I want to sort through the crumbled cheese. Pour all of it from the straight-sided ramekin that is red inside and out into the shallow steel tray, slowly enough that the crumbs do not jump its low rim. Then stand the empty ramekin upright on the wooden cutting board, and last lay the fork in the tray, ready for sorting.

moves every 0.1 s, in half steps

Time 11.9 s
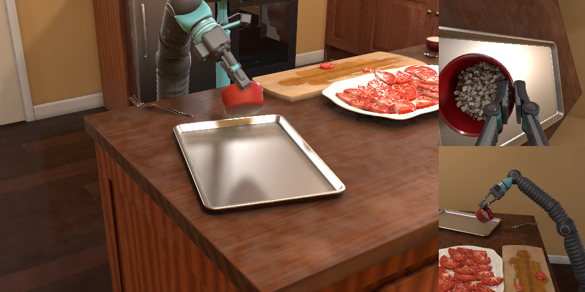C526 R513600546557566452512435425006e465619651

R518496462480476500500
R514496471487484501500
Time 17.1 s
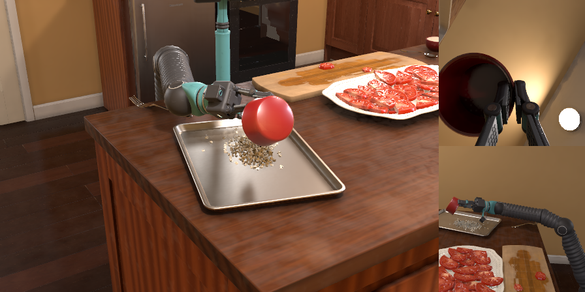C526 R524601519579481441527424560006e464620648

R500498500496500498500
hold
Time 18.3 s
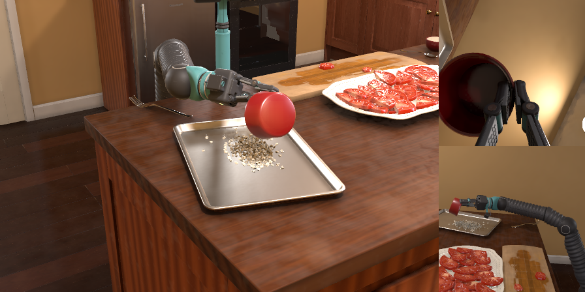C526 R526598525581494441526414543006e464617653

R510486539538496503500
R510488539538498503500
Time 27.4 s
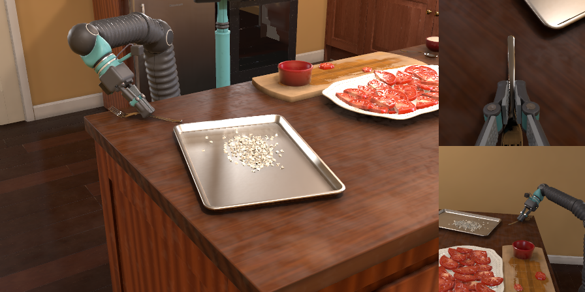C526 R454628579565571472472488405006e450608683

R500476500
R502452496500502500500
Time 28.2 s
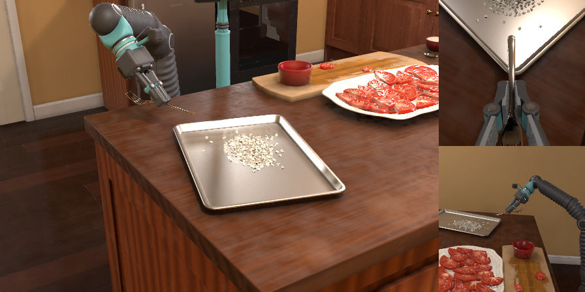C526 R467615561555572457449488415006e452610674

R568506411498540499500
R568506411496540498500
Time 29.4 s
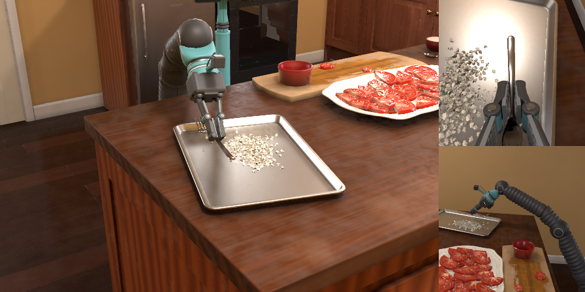C526 R498619522520571432409488460006e468623645

R498512499
R496524498
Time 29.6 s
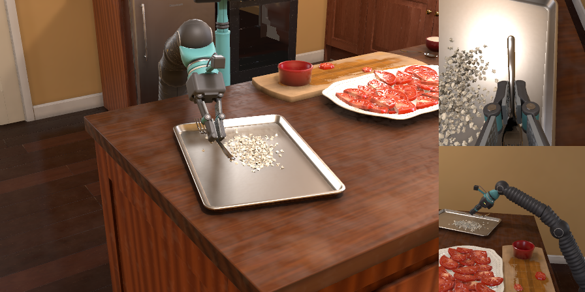C526 R498620522520571432409488460006e468622645

R496530498
R498530499
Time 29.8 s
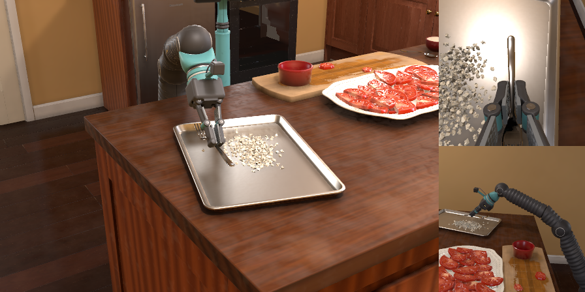C526 R498622522520571432409488460006e467621647

R499524502
R499514502
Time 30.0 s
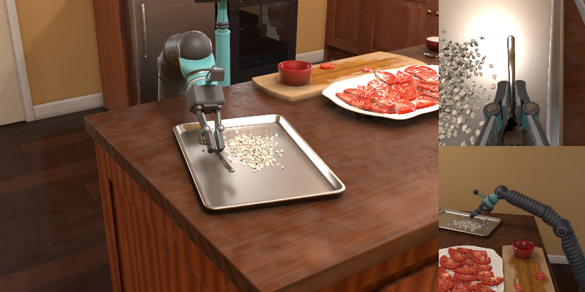C526 R498626521520571432409488460006e467620649

hold
hold
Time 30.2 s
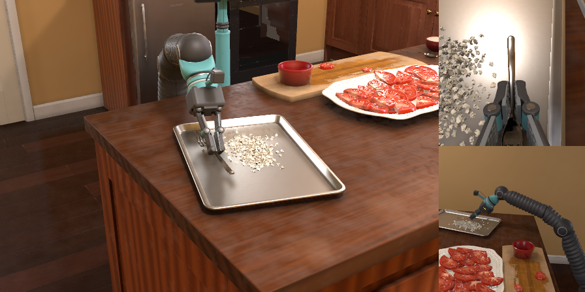C526 R498627522520571432409488460006e467620649

hold
R500500500500500500517
hold
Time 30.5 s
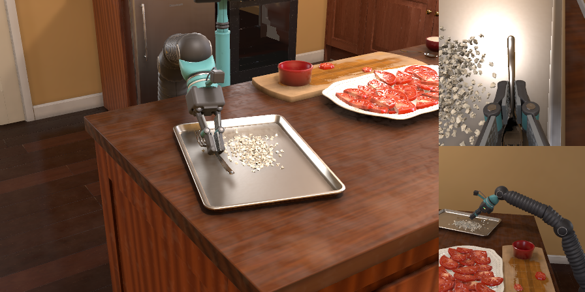C526 R498627522520571432409488460006e467620649

hold
hold
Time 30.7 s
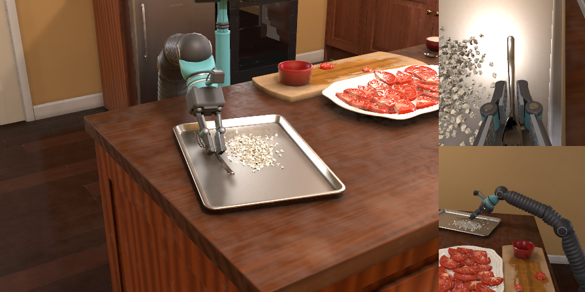C526 R498627522520571432409488460019e467620649

hold
hold
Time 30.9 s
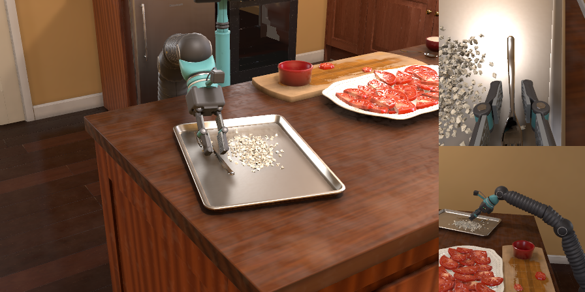C526 R498627522520571432409488460023e467620649

R500488500
R499468502
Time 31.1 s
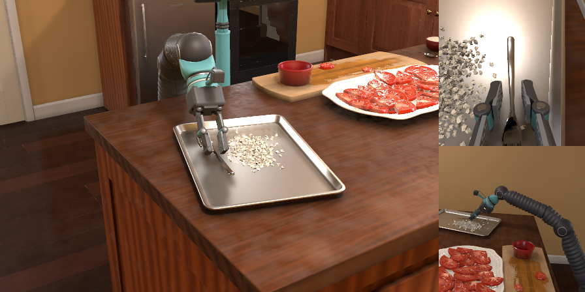C526 R498627522520571432409488460023e467620649

R496450516500500500536
R490434539
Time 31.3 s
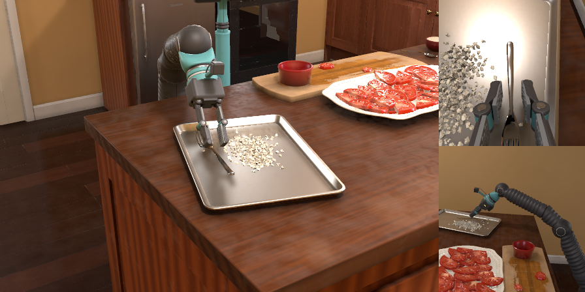C526 R497621523520571433409488460023e467621647

R485426561
R484430574
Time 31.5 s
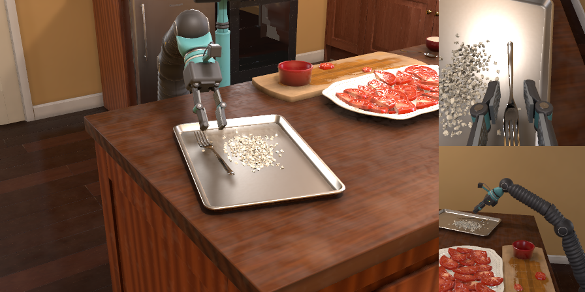C526 R496613529520571432409488460036e466619651

R484444569
R488456556
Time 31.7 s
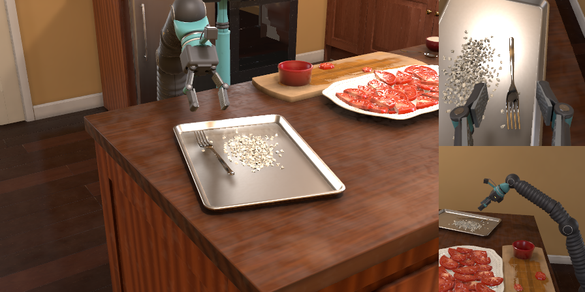C526 R494608535520571432409488460059e465616657

R493476532
R498490514
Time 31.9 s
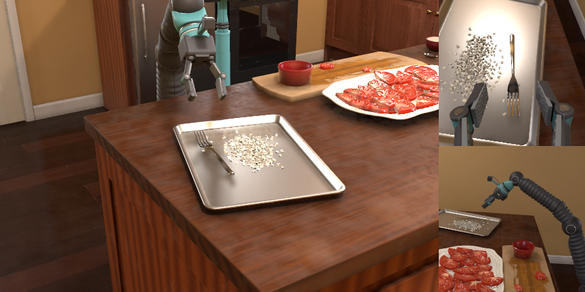C526 R493604540520571432409488460059e465615659

hold
R500500500
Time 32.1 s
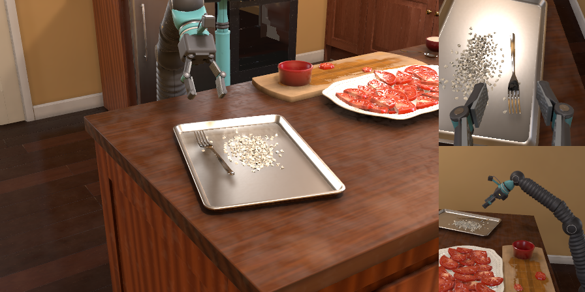C526 R493603541520571432409488460059e465615660

hold
hold
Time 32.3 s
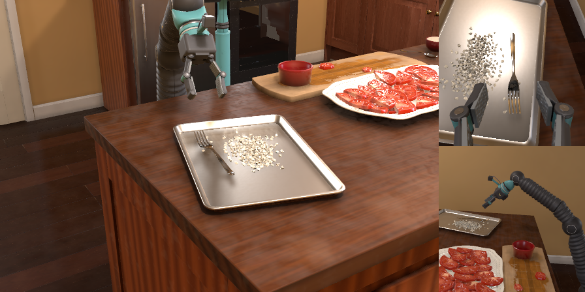C526 R493603541520571432409488460059e465615660

hold
hold
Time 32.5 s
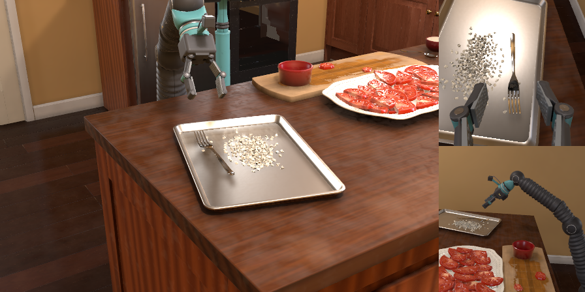C526 R493603541520571432409488460059e465615660

hold
hold
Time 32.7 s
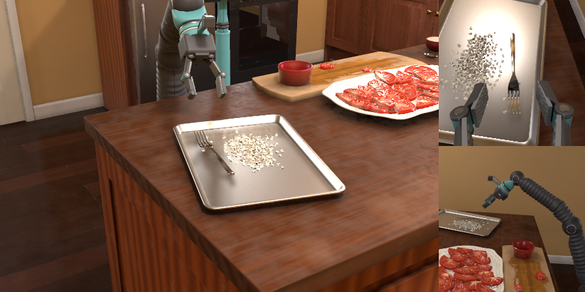C526 R493603541520571432409488460059e465615660

done
